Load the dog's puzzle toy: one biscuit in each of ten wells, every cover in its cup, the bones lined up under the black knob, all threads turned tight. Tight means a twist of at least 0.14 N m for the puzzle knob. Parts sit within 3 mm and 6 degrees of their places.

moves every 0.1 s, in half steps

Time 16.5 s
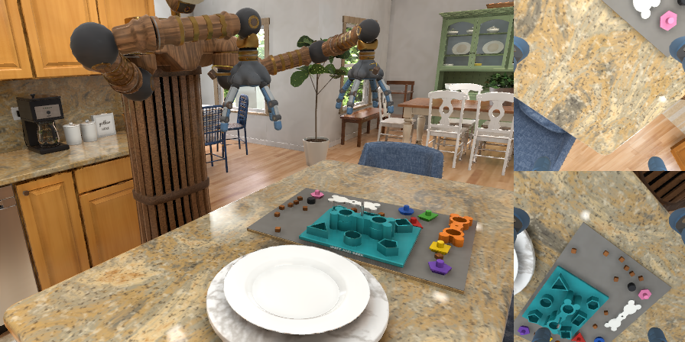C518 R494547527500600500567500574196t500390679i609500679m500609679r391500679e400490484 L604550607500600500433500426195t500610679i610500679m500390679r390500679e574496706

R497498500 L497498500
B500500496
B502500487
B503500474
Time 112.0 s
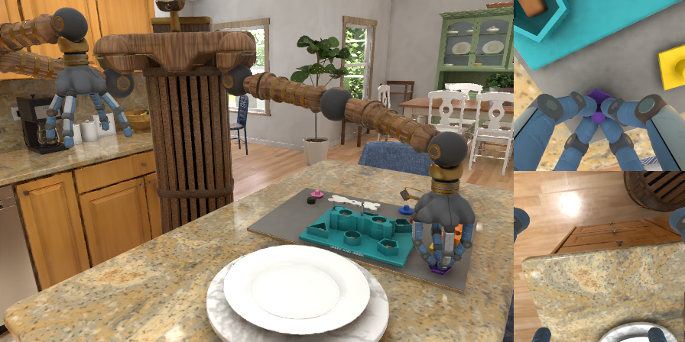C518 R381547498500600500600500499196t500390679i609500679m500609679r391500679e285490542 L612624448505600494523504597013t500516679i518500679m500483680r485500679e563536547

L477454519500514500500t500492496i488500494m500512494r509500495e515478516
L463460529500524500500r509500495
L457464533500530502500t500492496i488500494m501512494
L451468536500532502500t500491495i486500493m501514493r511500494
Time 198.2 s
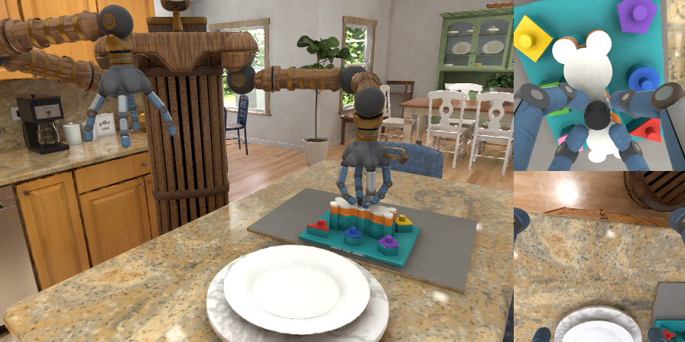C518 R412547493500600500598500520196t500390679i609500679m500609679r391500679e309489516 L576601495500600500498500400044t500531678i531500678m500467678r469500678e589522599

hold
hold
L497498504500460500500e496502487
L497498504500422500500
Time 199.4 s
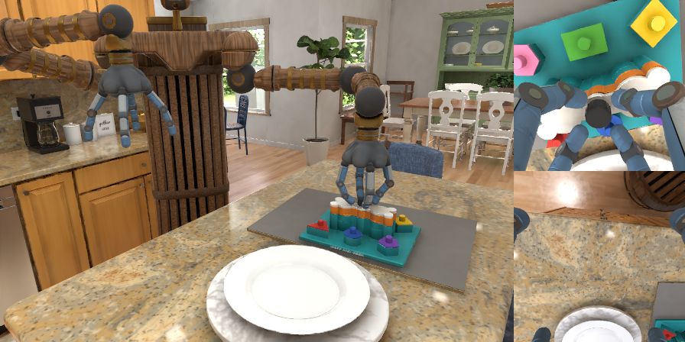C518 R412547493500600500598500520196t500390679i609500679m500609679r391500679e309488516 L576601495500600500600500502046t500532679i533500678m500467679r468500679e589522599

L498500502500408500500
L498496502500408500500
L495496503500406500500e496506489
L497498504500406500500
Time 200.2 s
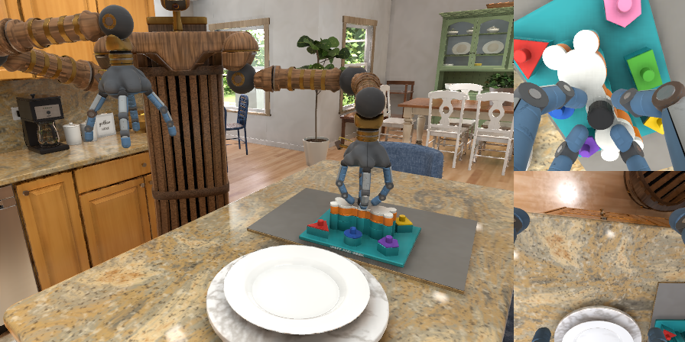C518 R412547494500600500598500520196t500390679i609500679m500609679r391500679e309489516 L576601495500600500522500597046t500532679i533500678m500467679r468500679e589522599

L498496502500408500500
L498496502500406500500e496504489
L497498504500406500500
L498498502500408500500
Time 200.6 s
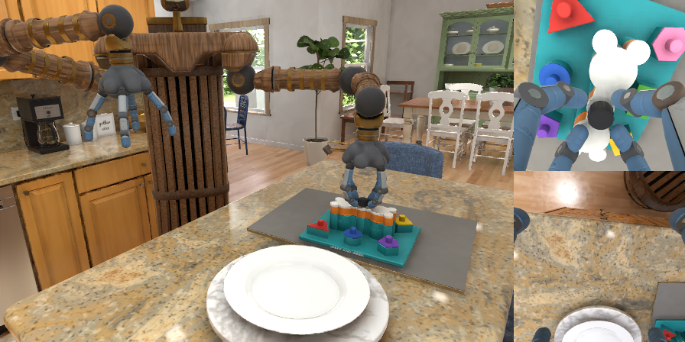C518 R412547494500600500598500520196t500390679i609500679m500609679r391500679e310489516 L576601495500600500446500584046t500532679i533500678m500467679r468500679e589522599

L498500502500408500500e496508489
L498498502500408500500
L498496502500408500500
L498498502500406500500e496506489
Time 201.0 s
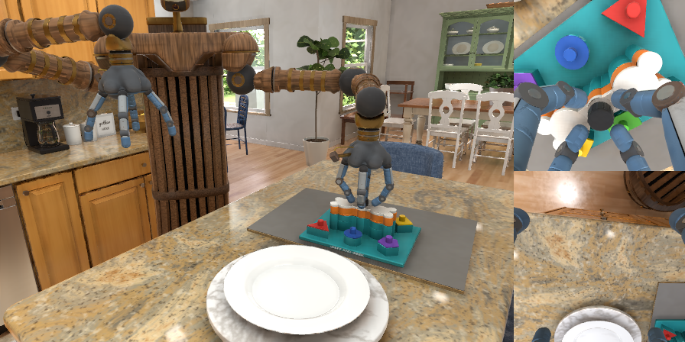C518 R412547493500600500598500520196t500390679i609500679m500609679r391500679e310489516 L576601495500600501407499538046t500532679i533500678m500467679r468500679e589523599

L497498504500406500500
L495498503500408498500
L496498501500408498500t500495500i496500500m500505500r504500500e496510491
L498498502498408500500e496502487
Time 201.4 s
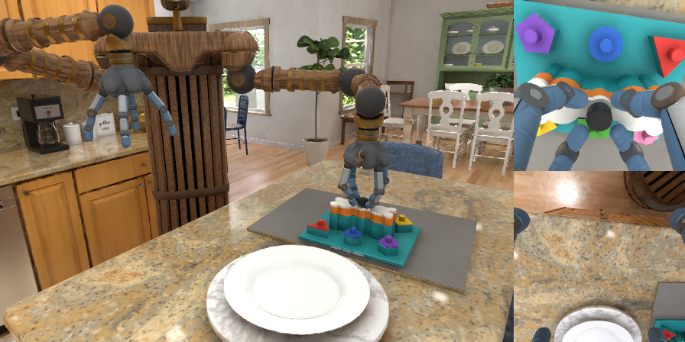C518 R412547493500600500598500520196t500390679i609500679m500609679r391500679e309489516 L576601495500600501405500468044t500531679i532500679m500468679r468500679e589524599

L498498502498408500500t500495500i496500500m500506500r505500500
L495498503500408500500t500495500i496500500m500506500r505500500
L498496502500414500500t500495500i496500500m500506500r505500500e496506489
L498500502500446500500t500495500i496500500m500506500r505500500
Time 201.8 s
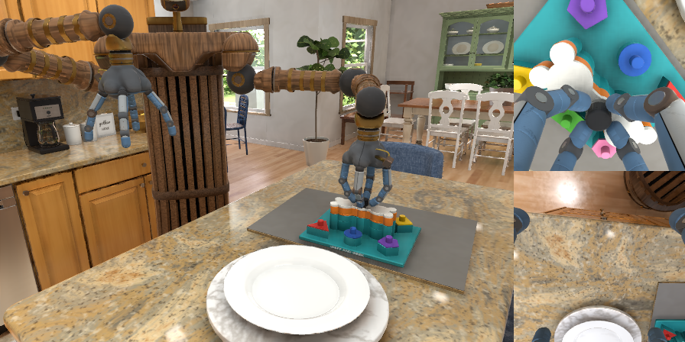C518 R412547493500600500598500520196t500390679i609500679m500609679r391500679e309489516 L576601495500600500451500413029t500523679i526500679m500475680r475500679e589524599

L496500501500488500500t500495500i495500500m500501499r505500500
L496500501500536500500t500497500i495500500r500500499
L496500501500574500500t500501500i495500500r499500500e495506485
L497500504500592500500t500498499i499500500m500502499r502500499
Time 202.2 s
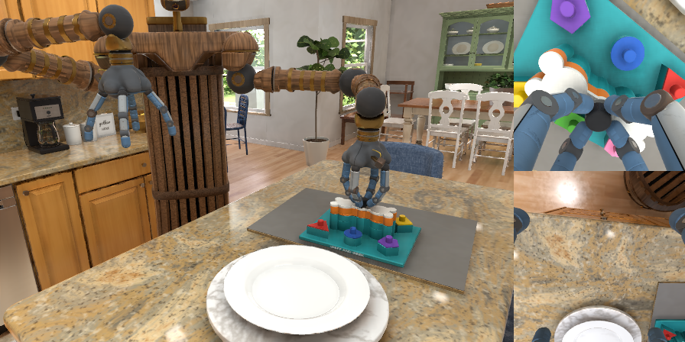C518 R412547493500600500598500520196t500390679i609500679m500609679r391500679e309489516 L576601494500600500425500434028t500522679i522500679m500474679r475501679e589524599

L497500504498594500500t500494497i495500497m501508497r509499497e496504487
L498498502498594500500t500489495i488500493m500515493r515499493
L498498502500594500500t500487493i482500490m500519490r519499490e495504485
L498498502500592500500i483500491
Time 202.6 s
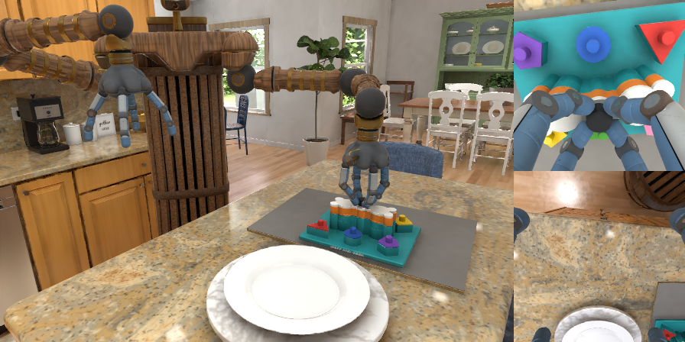C518 R412547493500600500598500520196t500390679i609500679m500609679r391500679e309489516 L575602495500600500400500499024t500520679i521500678m499476678r477501679e589524599

L498496502500592500500e495498483
L500496502500592500500i485500492
L500496500500594500500e495504485
L500496500498594500500
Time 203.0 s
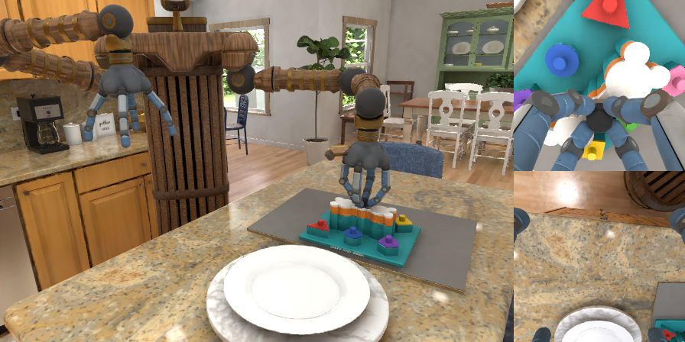C518 R412547493500600500598500520196t500390679i609500679m500609679r391500679e309489516 L575602495500600501424499565024t500520679i521500678m499477678r477501679e589523599

L500496500498592500500e496504489
L498496500500592500500m501516492
L498496498500592498500e495500485
L498496498498594500500
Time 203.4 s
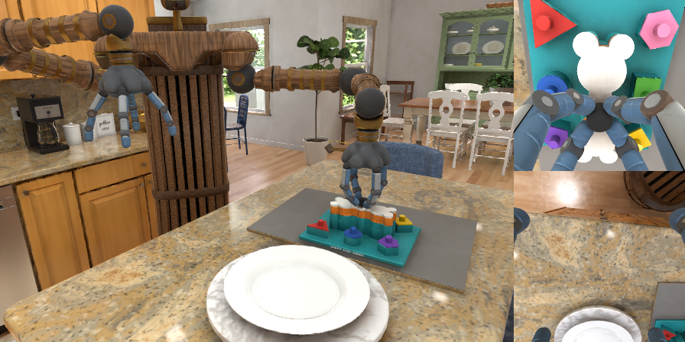C518 R412547494500600500598500520196t500390679i609500679m500609679r391500679e309489516 L576602495500600501483499599024t500521679i521501678m500477678r477501678e589523599

L498496498498594500500e496498487
L498496498500592500500
L498494498500592500500
L496496497498594500500e496506489
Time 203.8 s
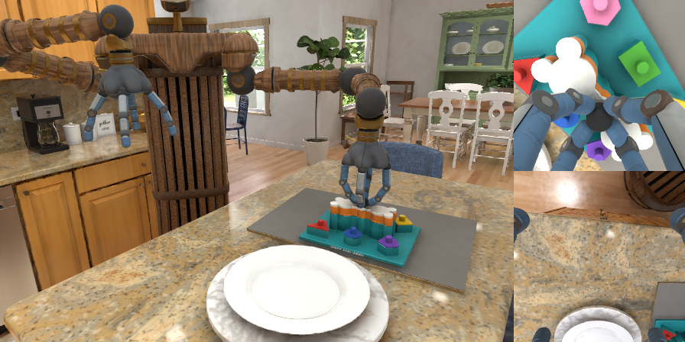C518 R412547494500600500598500520196t500390679i609500679m500609679r391500679e310489516 L576602495500600501543499590024t500521679i521501678m500477678r478501678e589523599

L496496497498594500500
L496494497498594500500e495498483
L494494497498592500500
L494494497498592500500
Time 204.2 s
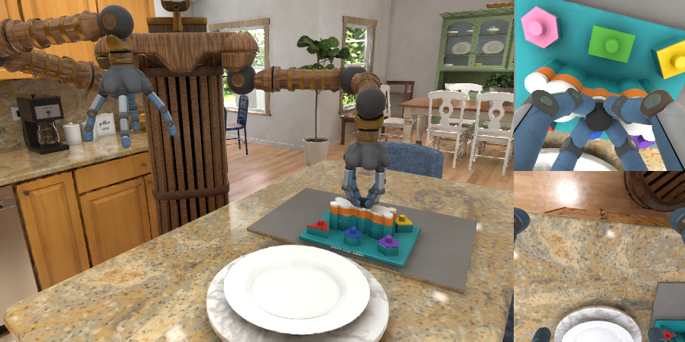C518 R412547493500600500598500520196t500390679i609500679m500609679r391500679e309489516 L576602495500600500595500532024t500521679i522501678m501477678r478501678e589522599

L494494497498594500500e496506489
L494494499498594500500
L494494499498594500500e495502483
L494494499500592500500
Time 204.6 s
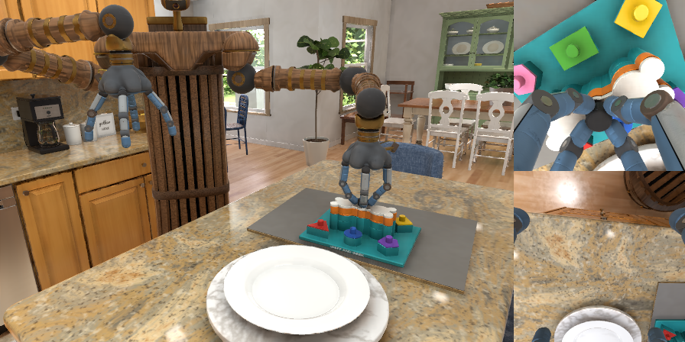C518 R412547493500600500598500520196t500390679i609500679m500609679r391500679e309489516 L576602495500600500593500463024t500520679i522501678m501477678r478501678e589522599

L494494499500592500500e495504485
L494494499498594500500
L494494501498594500500t501487493m498517491r517500491e496504487
L494494501498592500500t500491496i489499495m499511495r511501495
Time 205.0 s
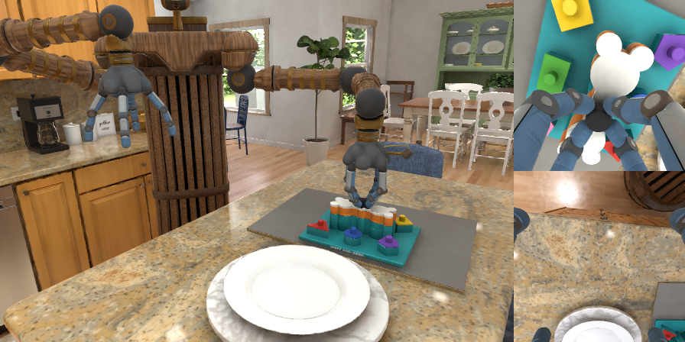C518 R412547494500600500598500520196t500390679i609500679m500609679r391500679e309489516 L576602495500600500546500411024t500520679i522501678m501477678r478501678e589522599

L494494501500592500500t500498499i497500499m500503499r503500499e496504489
L494494501500588502500t500501500i501500500m500499500r499500500
L494496501500554502500t500501500i501500500m500499500e496504489
L496496501500518500500t500502499i501500499m500499499r498500499
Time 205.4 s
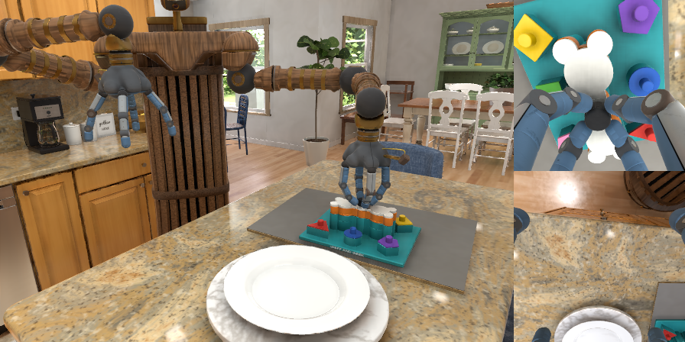C518 R412547493500600500598500520196t500390679i609500679m500609679r391500679e309489516 L576602495499600500499500400028t500522679i524500679m501474679r477501679e589522599

Lt500502499i501501499m500498499r497500499
Lt500508499i506501499m500493499r493500500
Lt500510501i510501500m500491500r492499501
L497498504498476500500i507500500m500494500
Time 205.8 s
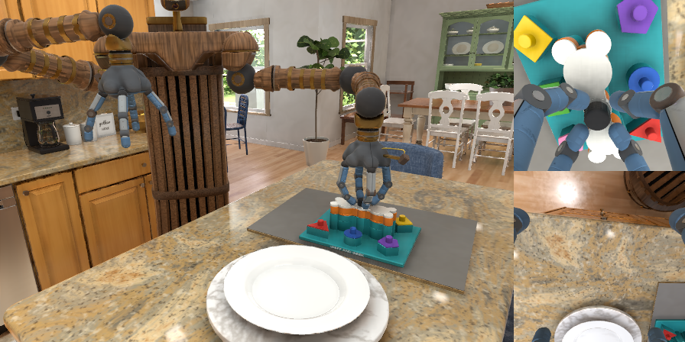C518 R412547493500600500598500520196t500390679i609500679m500609679r391500679e309489516 L576601494500600500498500400041t500529678i529501678m501469678r471501678e589521599

L497498504498438500500t500503500m499498500e496510487
L498498502500414500500t500501500m499501500r498500500
L498498502500408500500e495504483
L497500504500406500500
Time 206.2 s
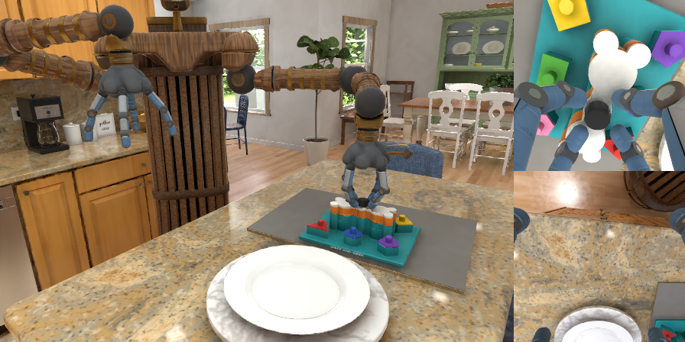C518 R412547494500600500598500520196t500390679i609500679m500609679r391500679e309489516 L576602495500600500559500419046t500533679i533501678m500467678r467500679e589522599

L498498502500406500500e496506489
L496498501500408500500
L497498504500408500500e495506483
L497498504500406500500
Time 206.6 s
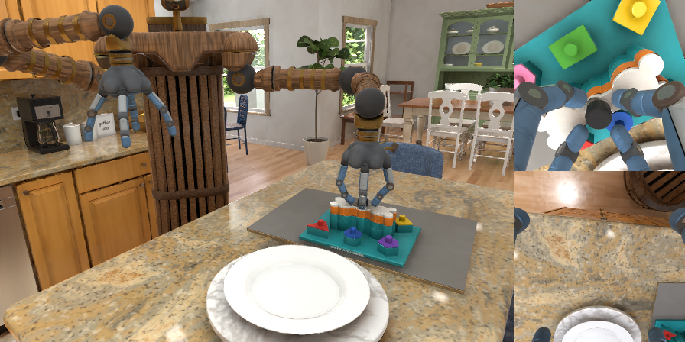C518 R412547494500600500598500520196t500390679i609500679m500609679r391500679e309489516 L576602495500600500597500478046t500533679i533501679m500467678r467500679e589522599

L498496502500406500500e495502483
L496498501500408500500
L498498502500408500500
L498498502500408500500e495506483
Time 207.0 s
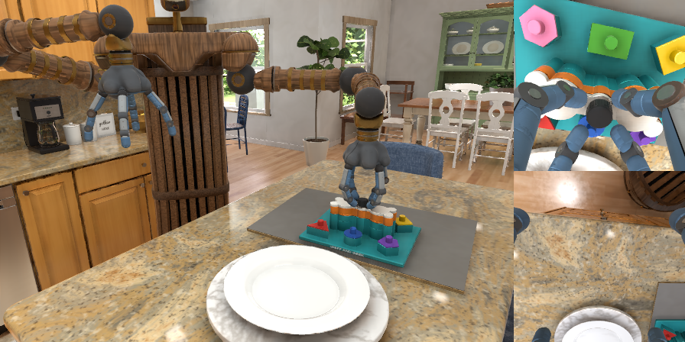C518 R412547493500600500598500520196t500390679i609500679m500609679r391500679e309489516 L576601495500600500589500546046t500533679i533500679m500467678r467500679e589522599

L498498502500408500500
L498498502500406500500
L497498504500406500500e495506483
L497500504500408500500
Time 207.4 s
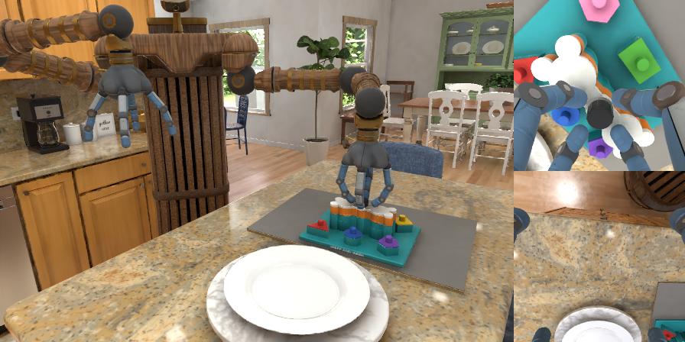C518 R412547493500600500598500520196t500390679i609500679m500609679r391500679e310489516 L576601495500600500537500593046t500533679i533500678m500467678r467500679e589522599

L496498501500408500500
L496498501500408500500e495508485
L498498502500408500500
L498498502500406500500e496502489
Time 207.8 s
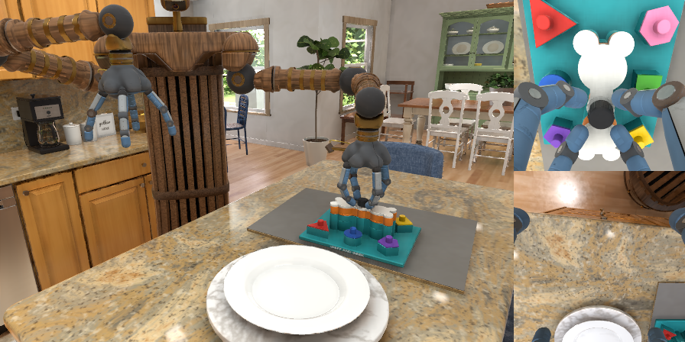C518 R412547493500600500598500520196t500390679i609500679m500609679r391500679e310489516 L576602495500600500468500595046t500533679i533500678m500467678r467500679e589523599

L497500504500406500500
L498496502500408500500
L498498502500408500500e496508489
L498498502500408500500
